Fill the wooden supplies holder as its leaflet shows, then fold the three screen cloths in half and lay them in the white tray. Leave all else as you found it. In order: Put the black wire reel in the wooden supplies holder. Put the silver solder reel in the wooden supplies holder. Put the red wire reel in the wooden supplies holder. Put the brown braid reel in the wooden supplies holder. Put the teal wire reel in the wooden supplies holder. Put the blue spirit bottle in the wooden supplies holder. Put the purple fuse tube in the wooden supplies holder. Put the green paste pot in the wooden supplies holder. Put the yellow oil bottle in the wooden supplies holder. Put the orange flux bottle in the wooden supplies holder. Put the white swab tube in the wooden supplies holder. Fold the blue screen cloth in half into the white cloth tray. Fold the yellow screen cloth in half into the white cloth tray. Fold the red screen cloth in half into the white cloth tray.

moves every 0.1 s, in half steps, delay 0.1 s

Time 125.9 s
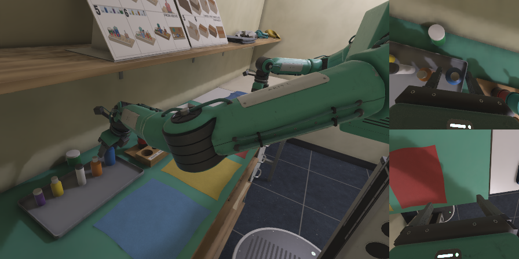C529 R593601517500600500549499587110e684544535 L429623415455587521542500591057e507550330

L502498499500500500495
L502498499500500500495
L501498497500500500495
L501498497500500500495
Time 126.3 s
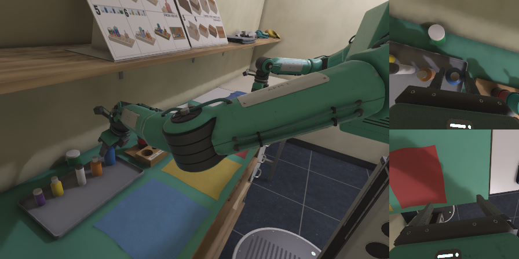C529 R593601517500600500549499587110e684544535 L429623415455587521542500591047e507550331

L501498497500500500495
L502498499500500500495
L502498499500500500495
hold
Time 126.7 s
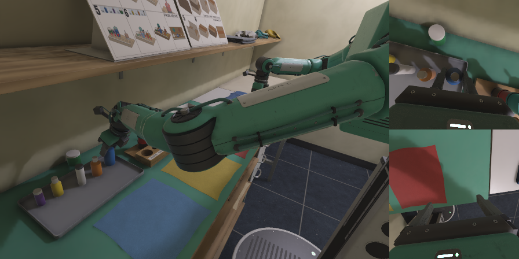C529 R593600517500600500549499587110e684544535 L429623415455587521542500591039e507550331

L501498497500500500495
L501498497500500500504
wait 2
L502492499
L502486499
L502476499
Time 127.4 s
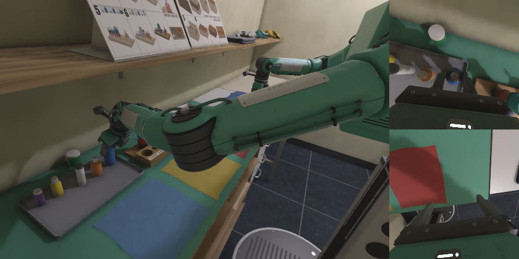C529 R593601517500600500549499587110e684544535 L429623415455587521542500591038e507550331

L503472497
L503470497
L501470497
L499468498
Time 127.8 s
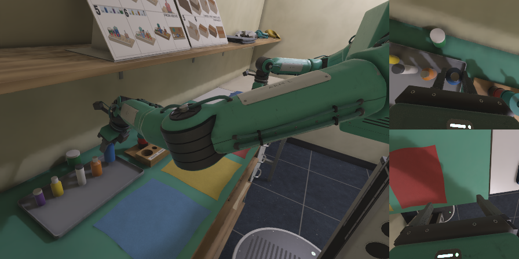C529 R593600517500600500549499587110e684544535 L429618415455587521543500591038e506548329

L502468499
L506470499
L511472500
L520476504
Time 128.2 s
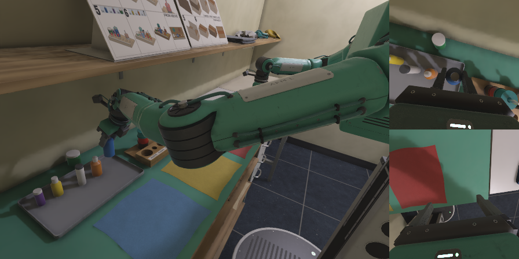C529 R593601517500600500549499587110e684544535 L429613415455587521543500591038e505546327

L531480506503502501500
L546488510
L558496511500504500500
L566500516499506498500
